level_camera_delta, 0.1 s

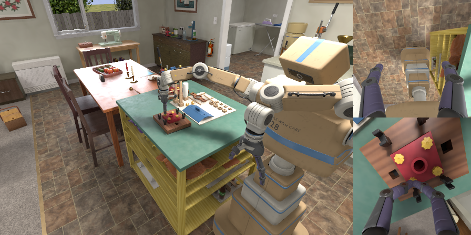R -90 688 1164, 0 100 0, 0 0 -100, 0, tips 0 -4 145, 0 7 146. L 252 552 511, 0 100 0, -53 0 85, 126, tips 0 75 146, 0 -74 147. Base. Camera 768, -1 53 85, 100 2 0

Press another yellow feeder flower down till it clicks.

R501492498500500499500t500509496i500484494 L498500501500500500500
